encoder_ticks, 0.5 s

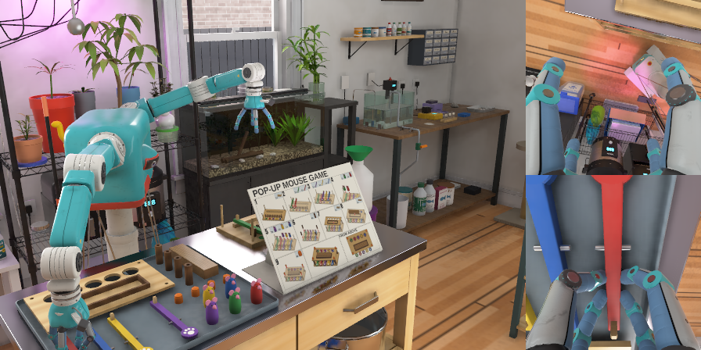R joints 23 102 -117 42 5 60 -79, 31 -855 933, -2 1 -100, -98 21 2, 22, tips 0 -17 123, 17 0 123, 0 18 123, -17 0 123. L joints 107 29 -71 53 -77 105 -42, 541 94 1226, 0 0 -100, 0 -100 0, 126, tips 0 73 123, 73 0 123, 0 -73 123, -73 0 123. Torso joints 512. Base. Camera 351 -1854 1625, 11 95 -29, 99 -12 -2
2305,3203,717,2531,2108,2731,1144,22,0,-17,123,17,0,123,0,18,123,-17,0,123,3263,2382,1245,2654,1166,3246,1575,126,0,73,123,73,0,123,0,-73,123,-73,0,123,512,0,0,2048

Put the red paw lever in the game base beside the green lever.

2324,3229,722,2548,2078,2737,1154,6,0,-5,116,-3,0,112,0,0,113,2,0,112,3263,2383,1245,2655,1166,3246,1575,126,0,73,123,73,0,123,0,-73,123,-73,0,123,512,0,0,2048
